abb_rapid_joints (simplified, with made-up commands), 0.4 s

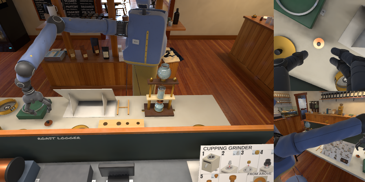R joints 111 37 -137 61 -68 31 -18, 945 -549 951, -1 1 -100, -65 76 1, 62, tips 0 -43 176, 15 42 178, -15 41 178. Torso joints 671. Base. Camera 1481 268 1763, -74 -17 -65, -23 97 1
MoveAbsJ [111.3,36.7,-137.0,60.5,-68.0,31.3,-17.7], v10, fine, tool0;
g_MoveTo 62.3;
Set_thumb [0.0,-43.2,176.4];
Set_index [15.2,41.7,178.1];
Set_middle [-15.2,41.4,177.9];
Set_torso [671.2];
Set_base [0.0,0.0,0.0];

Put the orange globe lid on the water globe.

MoveAbsJ [104.7,38.3,-130.5,58.5,-67.9,25.6,-19.2], v200, fine, tool0;
g_MoveTo 62.8;
Set_thumb [0.0,-43.5,176.4];
Set_index [15.2,42.1,178.1];
Set_middle [-15.2,41.8,178.0];
Set_base [0.0,-0.2,0.0];
